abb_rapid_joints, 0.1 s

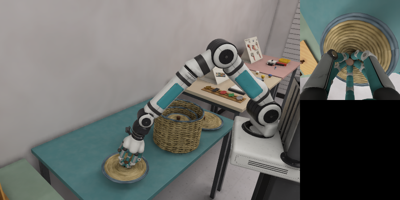R joints -26 39 102 1 21 -145, 610 276 872, 27 14 -95, -95 19 -25, 17, tips 0 -18 145, 16 -5 146, 9 14 145, -9 12 145, -16 -4 146. Torso joints 684. Base. Camera 251 1093 1621, 28 -86 -43, -94 -34 7
MoveAbsJ [-26.4,38.7,102.4,1.0,20.8,-144.8], vmax, fine, tool0;
g_MoveTo 17.1;
Set_thumb [0.0,-17.6,145.3];
Set_index [16.4,-5.2,145.9];
Set_middle [9.4,13.6,144.9];
Set_ring [-9.4,12.3,145.4];
Set_little [-15.6,-4.3,145.8];
Set_torso [684.1];
Set_base [0.0,0.0,0.0];

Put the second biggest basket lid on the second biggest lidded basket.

MoveAbsJ [-24.3,31.7,106.1,0.3,25.2,-144.4], vmax, fine, tool0;
g_MoveTo 2.4;
Set_thumb [0.0,2.7,132.9];
Set_index [-13.6,5.1,123.5];
Set_middle [-7.6,-9.9,124.5];
Set_ring [8.2,-11.2,124.1];
Set_little [14.1,3.6,123.2];
Set_base [0.1,-0.2,0.0];
